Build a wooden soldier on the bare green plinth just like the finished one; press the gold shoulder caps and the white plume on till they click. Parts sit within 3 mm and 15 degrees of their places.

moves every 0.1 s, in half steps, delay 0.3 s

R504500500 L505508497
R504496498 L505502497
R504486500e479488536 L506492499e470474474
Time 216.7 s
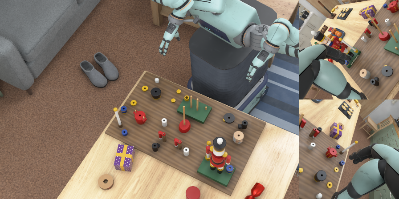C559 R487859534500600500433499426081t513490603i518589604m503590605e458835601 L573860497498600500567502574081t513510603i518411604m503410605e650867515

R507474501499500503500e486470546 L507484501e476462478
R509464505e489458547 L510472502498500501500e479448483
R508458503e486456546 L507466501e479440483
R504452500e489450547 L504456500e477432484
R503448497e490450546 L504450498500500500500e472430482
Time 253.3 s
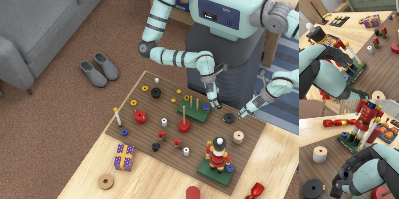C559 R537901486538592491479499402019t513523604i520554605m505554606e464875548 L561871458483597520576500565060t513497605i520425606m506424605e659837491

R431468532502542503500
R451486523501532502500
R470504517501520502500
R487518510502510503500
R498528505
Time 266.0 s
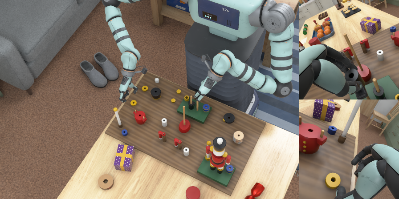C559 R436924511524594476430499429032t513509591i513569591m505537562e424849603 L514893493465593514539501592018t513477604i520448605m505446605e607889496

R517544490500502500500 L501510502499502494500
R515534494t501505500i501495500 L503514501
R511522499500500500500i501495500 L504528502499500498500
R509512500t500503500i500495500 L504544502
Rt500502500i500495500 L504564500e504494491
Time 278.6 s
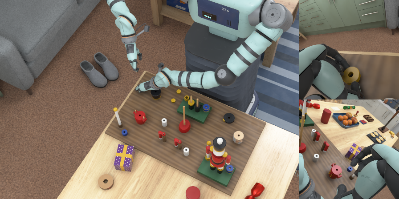C559 R452871520526596495483499401027t513512591i513566592m505537563e424811614 L452935529492594534597499526017t514483590i515443591m505463562e547867500

Lt500494499i501506498
Lm500500497
L512494505t500494499i501507498m500500497
L509474504
L513452502500498500500t500496499i501506498m500500497
L536440486500484500500t500498499i501505499e505470460
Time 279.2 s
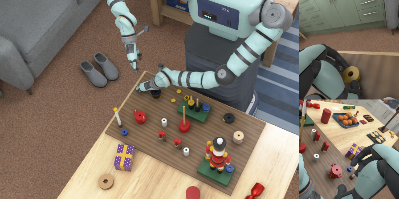C559 R452871520526596495483499401027t513512591i513566592m505537563e424811614 L452935529492594534597499526015t514481590i514443591m505463559e547867500

L562438472500470500500i501504499m500500498e528478445
L585446459500458500500i501505498m500499499e553502452
L597454452500452500500t500497499i501506498m500499499e564520463
L599460451500450500500i501507497m500499498e568530478
L598462449499448498500t500496498e566536490
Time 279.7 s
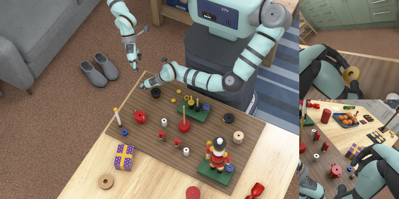C559 R452871520526596495483499401027t513512591i513566592m505537563e424811614 L460921524486594531591500542015t514480591i515443592m505463555e554864489

L598460446499448498500t500495498i501508497e560530496
L599462448499448498500e554526502
L598462449501448497500i501507497e548526507
L596464450501450497500e542526513
L591468453499454498500e536526519
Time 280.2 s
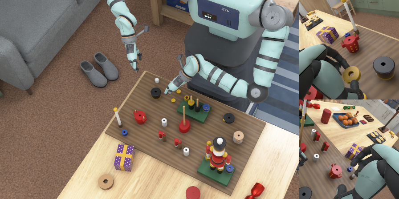C559 R452871520526596495483499401027t513512591i513566592m505537563e424811614 L486909509472594521561500579015t514480591i514443592m505462553e578873481

R507500501 L580476459499458498500e527526524
L563490469499466498500e515524526
L546502476499476498500e507526528
L529514486499484498500
L515520494
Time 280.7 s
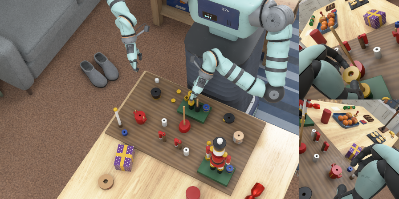C559 R452871520526596495483499401027t513512591i513566592m505537563e424811614 L507900497466594510525499597015t514480591i514443592m505462553e596881485

L508514498t499498499i501506498
Lt499499499i500504498
Lm500501501
Lm500501502
Li501504499
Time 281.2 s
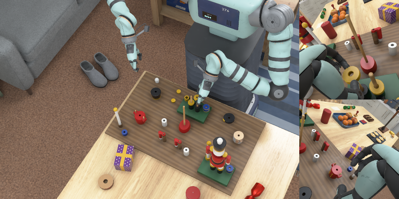C559 R452871520526596495483499401027t513512591i513566592m505537563e424811614 L514903493466594505513499599015t514480591i514443592m505462553e601885489

L504502502499500503500
L505504502500500504500
L506508499500500504500
L504514500
L503530501
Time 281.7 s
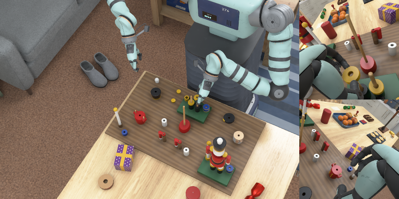C559 R452871520526596495483499401027t513512591i513566592m505537563e424811614 L514903493465594505513500599015t514480591i514443592m505463555e602885489

L503546501e486494492
L504556500e486494492
L504558500e485496495
L504542502m500500501e480498497
L504522502t500498499i500505498
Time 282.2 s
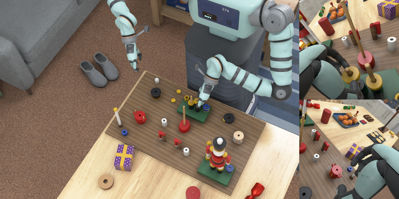C559 R452871520526596495483499401027t513512591i513566592m505537563e424811614 L514911493464593505513500599015t513480591i515443592m505463555e604884488

Lt500499499m500499500
hold
hold
Rt500500501i500501501 Lm500501501
Rt500497506i500506507m499501509 Li501504499
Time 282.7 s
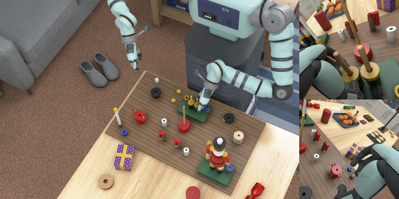C559 R452871520526596495483499401027t513512591i513566592m505537563e424811614 L514919493464593505513500599015t514480590i514443592m505462555e605883488

Rt502490512i502515512m499512529
Rt499482512i503519511m499531540
Rt500482507i506515505m501548532
Ri504507500m501537515
Rt499494499i504502500m501523502
Rm500512499
hold
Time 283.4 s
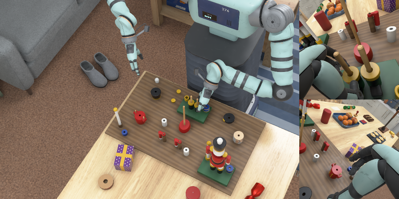C559 R452871520526596495483499401068t513495604i516587605m504563603e424811614 L514919493464593505513500599015t514481590i515443592m505463556e605883488

R511510491503498501500t500506501i500494501m500493500 Li500502499
R518528476503494501500t500512501i500488501m500488500 Lt500501500i500501500
R529550454500490500500t500515501i500486501m500488500 Li500499500
R539570434500486500500t500513500i500489500m500489500 Lt500502500i500498500
R543582422501484502500t500512500i500489500m500489500e493592403 Lt500503500i500498500
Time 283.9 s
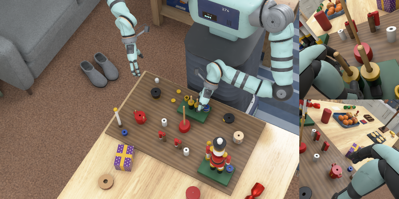C559 R453872519526597496484500401081t513491604i520587605m505587605e423813613 L514919493464593505513500599015t514480590i515443592m505463556e605883488

R546586419501482502500t500504500i500499500m500497500e505586400 Lt500503500i500497500
R548586418498482501500t500508500i500496500m500496500 Lt499508500i499491499m500500502
R547586420498484501500t500503500i500497500m500497500 Lt499512506i499487504m500500504
R545582426501484502500i500498500m500498500 L507492501t499511507i499489506m500500505
R541576431499486503500i500499500m500498500 L513476499i499492505
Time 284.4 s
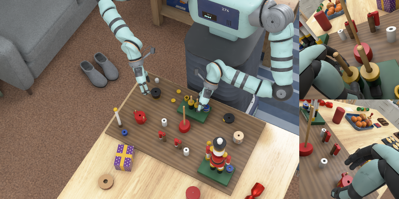C559 R461891501526596501497501400048t513509605i520570606m505570605e421833590 L514919493464593505513500599020t513484590i514440592m505463556e605883488

R533560445498488501500i500499500 L528462484500506500500t500504502m500500502
R524538466498492501500 L546454460499518498500i500498501m500500501e529446446
R515520482498496501500 L564452438497528495500e558408428
L575456425497536495500e579382432
L582458421497542495500e588368452
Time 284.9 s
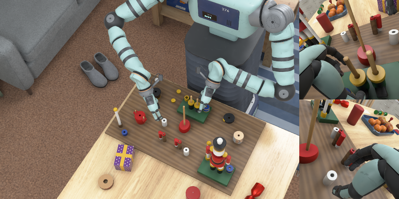C559 R471912481526596505512502401042t513512605i520568606m505567605e430850568 L517914492464593506514500599039t512496597i513425598m505464561e609881486

L588460425497542495500e586368477
L592458432497542495500e577370498
L595460437497542495500e564374512
L596460443499542494500
R506500503 L594464451499540494500
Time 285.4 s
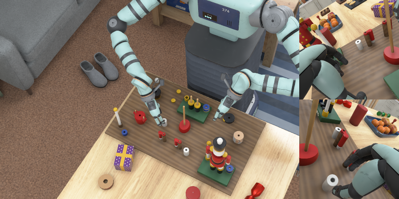C559 R472915478526597505514501401042t513512605i520567606m505567605e431852565 L537902472472595514547501588041t513497597i513424598m505464562e636848474

L570472465499528498500
L534488483
L510500497500502500500
hold
L504502502
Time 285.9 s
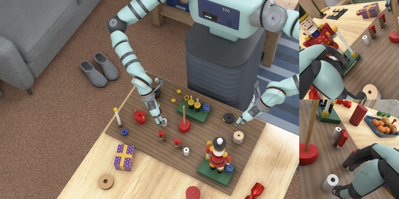C559 R472915478526597504514501401042t513512605i520567606m505567605e432852565 L560891458483597519575500566041t513497597i513424598m505464562e653816483

R509508504t500505500i500495500m500495500
R512526505
R515536505498500501500i500494500m500495500
R515536505t500504500i500494500m500495500
R515530505t500504500i500494500m501495500
